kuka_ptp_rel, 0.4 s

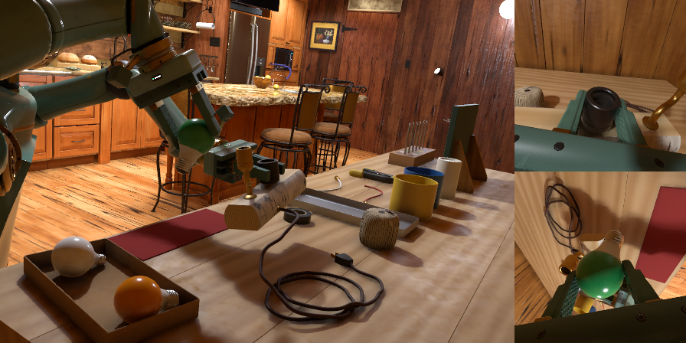R joints 25 119 37 122 143 -103 27, 471 -337 219, 51 -9 -85, -64 62 -46, 59. L joints 139 -17 -122 72 155 30 137, 631 -297 148, 53 -85 -4, -85 -52 -13, 38. Torso joints 118. Camera 267 -1060 345, 39 89 -23, 92 -38 11

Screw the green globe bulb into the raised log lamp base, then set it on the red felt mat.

R: PTP_REL {A1 -13.61, A2 -4.12, A3 9.91, A4 1.74, A5 -28.95, A6 30.75, A7 -11.60}
R: GRIP(56.2)
L: PTP_REL {A1 2.79, A2 3.05, A3 -1.38, A4 6.29, A5 1.62, A6 6.38, A7 -4.82}
L: GRIP(0.4)
